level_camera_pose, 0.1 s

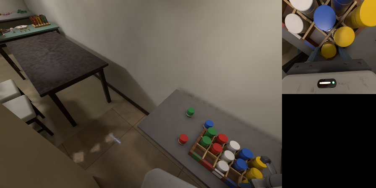R 515 707 98, -1 99 14, 100 1 3, 64. Base. Camera 773, 0 71 71, 100 0 0
R629677274499599514600501503064 B500500500

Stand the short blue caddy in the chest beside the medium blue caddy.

R629671275499599514600500503064
